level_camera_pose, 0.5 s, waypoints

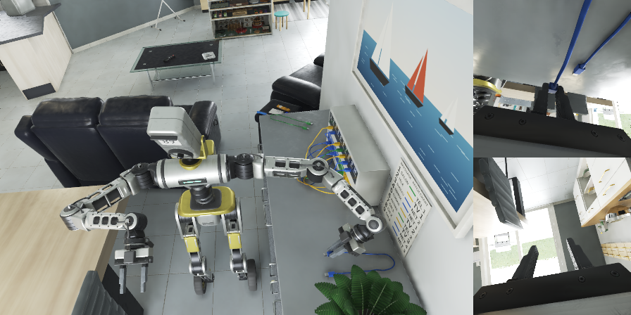R -421 911 424, 2 49 -87, 100 0 2, 55. L 265 1102 622, -69 72 -9, 9 -4 -99, 15. Base. Camera 2114, -7 67 74, 99 10 0
R395728356502549413600500502055 L566775406431572491509496401015 B500500500

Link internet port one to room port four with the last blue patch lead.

L560733394468577444541458419000
